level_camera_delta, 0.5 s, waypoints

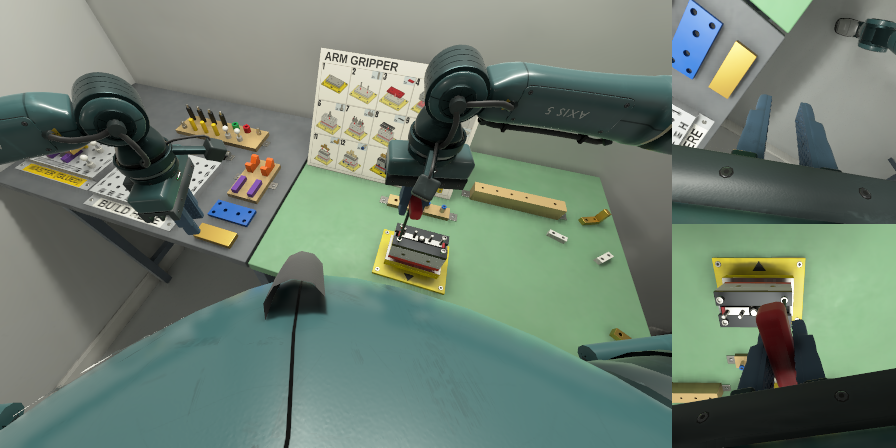R 129 357 286, 0 100 -1, -100 0 9, 17. L -249 377 273, 0 100 0, 11 0 -99, 24. Base. Head -6 55. Camera 559, 0 82 58, 100 0 0

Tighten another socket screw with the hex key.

R500502500500635500483 L500500500 B500500500 E500500
